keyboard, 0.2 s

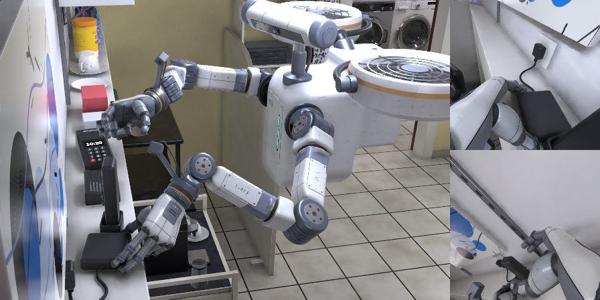R -206 495 1141, 15 19 -97, -99 -4 -16, 61, tips 15 9 124, 23 85 126, 6 85 126, -10 40 66, -22 39 60. L -189 664 943, -74 67 -5, -8 -1 100, 95, tips 14 11 123, 24 -99 126, 7 -99 126, -10 -43 56, -22 -41 51. Camera 684, 1 43 90, 100 -2 0

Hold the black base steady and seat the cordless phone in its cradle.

L> thumb -4 41 -11 index 3 -28 -7 middle 1 -29 -3
